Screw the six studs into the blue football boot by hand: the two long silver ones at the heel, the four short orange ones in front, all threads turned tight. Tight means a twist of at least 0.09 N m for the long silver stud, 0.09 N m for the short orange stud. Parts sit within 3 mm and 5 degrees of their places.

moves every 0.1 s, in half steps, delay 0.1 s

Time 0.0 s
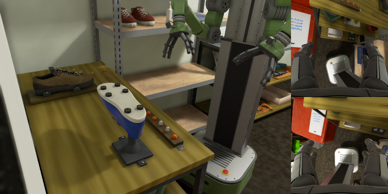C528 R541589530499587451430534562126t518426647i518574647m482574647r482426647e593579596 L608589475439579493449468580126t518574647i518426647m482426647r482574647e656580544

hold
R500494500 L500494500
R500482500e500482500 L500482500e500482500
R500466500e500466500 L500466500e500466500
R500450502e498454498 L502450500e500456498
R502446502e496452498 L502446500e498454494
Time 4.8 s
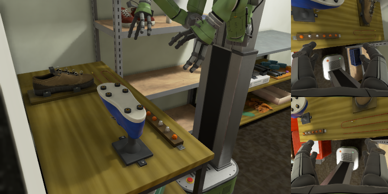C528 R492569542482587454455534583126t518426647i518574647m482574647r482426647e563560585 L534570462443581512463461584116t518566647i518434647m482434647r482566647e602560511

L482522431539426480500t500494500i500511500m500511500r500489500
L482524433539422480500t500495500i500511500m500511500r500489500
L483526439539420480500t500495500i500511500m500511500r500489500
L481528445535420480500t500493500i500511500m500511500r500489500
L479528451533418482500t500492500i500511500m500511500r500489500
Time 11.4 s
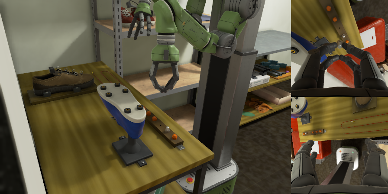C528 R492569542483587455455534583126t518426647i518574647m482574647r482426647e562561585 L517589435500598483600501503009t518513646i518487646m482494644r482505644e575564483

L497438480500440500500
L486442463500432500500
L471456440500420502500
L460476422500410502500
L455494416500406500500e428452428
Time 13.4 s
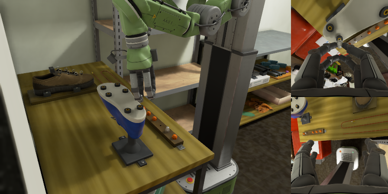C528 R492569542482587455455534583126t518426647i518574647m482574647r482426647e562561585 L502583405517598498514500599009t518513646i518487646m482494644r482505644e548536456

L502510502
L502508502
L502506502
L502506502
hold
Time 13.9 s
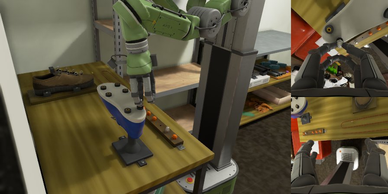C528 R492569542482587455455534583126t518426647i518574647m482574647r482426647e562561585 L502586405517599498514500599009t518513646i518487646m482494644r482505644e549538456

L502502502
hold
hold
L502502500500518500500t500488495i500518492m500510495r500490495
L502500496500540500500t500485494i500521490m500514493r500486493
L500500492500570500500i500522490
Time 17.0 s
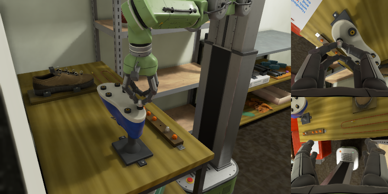C528 R492569542482587454455534583126t518426647i518574647m482574647r482426647e563561585 L499586410504599517404499529008t518512646i518488646m482494643r482505643e551523454

L508494500500548500500
L504494500500518500500
hold
hold
L500498502t500489495i500517493m500511495r500489495
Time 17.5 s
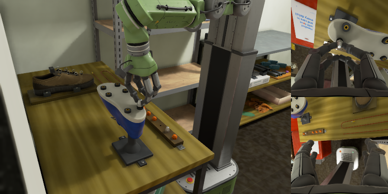C528 R492569542482587455455534583126t518426647i518574647m482574647r482426647e563561585 L500586409511598514422500563008t518512646i518488646m482494643r482505643e550522454

L500500500500496502500t500496499i500506498m500504499r500496499
L500496502500486502500t500501500i500499500m500499500r500501500
L498496502500472500500t500501500m500499500
L494494504500438500500t500501499i500498499m500498499r500502499
L490494505500406500500t500502500i500498500m500498500r500502500
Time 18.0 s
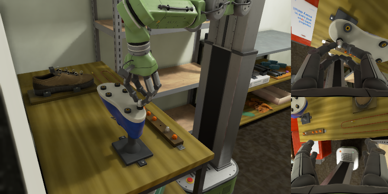C528 R492569542482587454455534583126t518426647i518574647m482574647r482426647e563561585 L500585409508598515414500551012t518514647i518486647m482492644r482507644e550523454

L488496505500390500500t500505500i500495500m500494501r500507501
L488498503500386500500t500504500m500492502r500509502
L488498501500386502500t500503500m500492502r500509502
L490498499500386502500m500494502
L492500494502386502500r500504501
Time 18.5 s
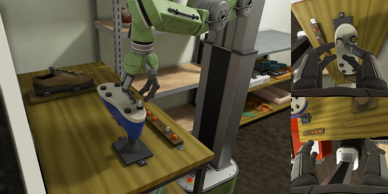C528 R492569542482587455455534583126t518426647i518574647m482574647r482426647e563561585 L496585409492599515410499456022t518519646i518481647m482484646r482516646e554532455

L492500492502386502500m500498501
L493500488500386500500
L495500488500386500500m500499500
L499500488502386502500
L501500490502386502500
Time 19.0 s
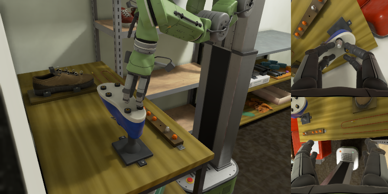C528 R492569542483587455455534583126t518426647i518574647m482574647r482426647e563561585 L494585406483598501490500401022t518519646i518481647m482481647r482519646e557541458

L505500490500386500500
L507500490500386500500
L509500489500386502500
L512500491500386502500
L514500495500386500500
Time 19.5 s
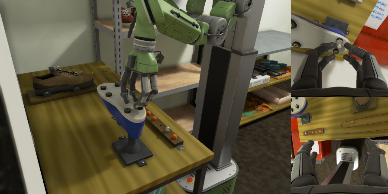C528 R492569542482587455455534583126t518426647i518574647m482574647r482426647e563561585 L495586402489598486579500439022t518519646i518481647m482481647r482519646e557546461

L516498497502386500500
L516498501502386502500
L516500503500386502500
L514502507500386500500
L513502509500386500500
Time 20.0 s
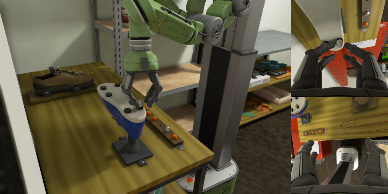C528 R492569542482587455455534583126t518426647i518574647m482574647r482426647e563561585 L499586402506598484593501536022t518519646i518481647m482481647r482519646e553545461

L513504511500386500500
L511506511500390500500
L509506512502404500500
L505504510500426502500
L504500508500458502500
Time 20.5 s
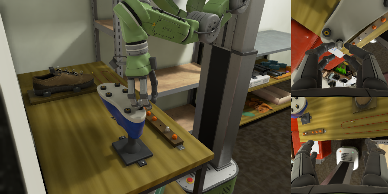C528 R492569542482587455455534583126t518426647i518574647m482574647r482426647e563561585 L502587405517598496526500597022t518519646i518481647m482481647r482519646e549542457

L502498504500484500500
hold
hold
L502498502500504500500t500498500i500503500m500503500r500498500
L502498500500506500500t500495500i500505500m500505500r500496500
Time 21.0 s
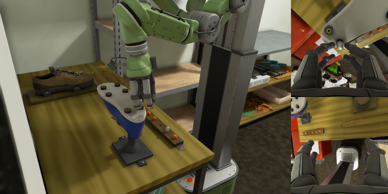C528 R492569542482587455455534583126t518426647i518574647m482574647r482426647e563561585 L502588405517598498514500599022t518519646i518481647m482481647r482519646e548542456

L502498500500510500500m500505500
L500498500500516500500t500495500i500505500m500505500r500496500
L500498498500532500500t500501500i500504500m500504500r500496500
L500498496498550500500t500497499i500505498m500504498r500496499
L498498494498576500500t500491496i500513494m500511495r500490495
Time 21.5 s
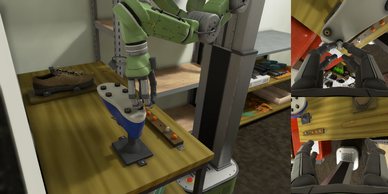C528 R492569542482587455455534583126t518426647i518574647m482574647r482426647e563561585 L502587404517598495532500595015t518516647i518485647m482488647r482513646e548542457

L494500492500598500500t500484493i500520490m500517491r500483491
L492498492500608500500i500521490m500516492r500485492
L490496495500610500500t500485494r500488495
L488496497500612500500m500512495
L488496499498612500500
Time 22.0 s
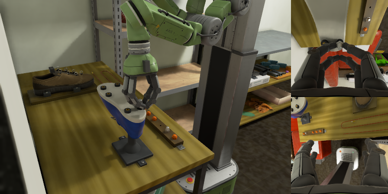C528 R492569542483587455455534583126t518426647i518574647m482574647r482426647e563561585 L499588402506599484594500535011t518514646i518487646m482495643r482506643e552545460

L488496503498610500500
L488496505498610500500
L488498509500610500500
L491498511500610500500
L493498512500610498500
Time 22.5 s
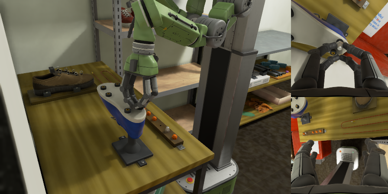C528 R492569542483587455455534583126t518426647i518574647m482574647r482426647e563561585 L495588402489598486580500440011t518514646i518487646m482495643r482506643e556547462

L495496512498610498500
L497498514498610500500
L499498516500610500500
L503498516500612500500
L505498514500612498500
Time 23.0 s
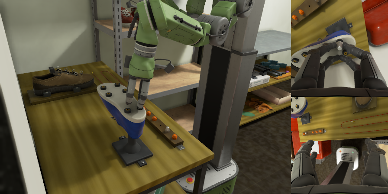C528 R492569542482587454455534583126t518426647i518574647m482574647r482426647e563561585 L493588406482598501495500400011t518514646i518486646m482495643r482506643e557545459

L507498514498610498500
L511498511498610500500
L513498509500612500500
L514498507500612500500
L514498505498610500500
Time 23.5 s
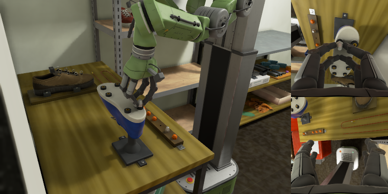C528 R492569542482587454455534583126t518426647i518574647m482574647r482426647e563561585 L495588409491598515413500450011t518513646i518486646m482495643r482506643e555538455

L514498503498610500500
L514498499498612498500
L514498497498610498500
L512498495498598500500
L510496495500582500500
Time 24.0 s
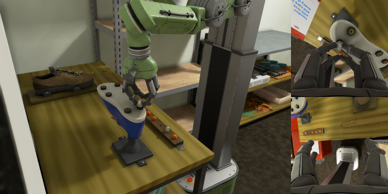C528 R492569542482587454455534583126t518426647i518574647m482574647r482426647e563561585 L499588410507599516410500543011t518514646i518486646m482495643r482506643e551529454

L506496498500550500500
Re498502500 Le496480500
hold
hold
hold
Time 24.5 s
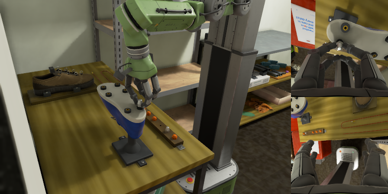C528 R492569542483587455455534583126t518426647i518574647m482574647r482426647e563561585 L501588409512598513427500568011t518514646i518486646m482495643r482506643e549524454

L500498500t500489495i500516493m500509495r500491495
L500498500498496500500t500496499i500506498m500503499r500497499
L500496502498486500500t500501500i500499500m500499500r500501500
L498494504500472500500t500501500i500499500m500499500r500501500
L494492504500438502500t500502500i500498500m500498500r500502500
L490492505500406502500i500498500m500498500r500502500
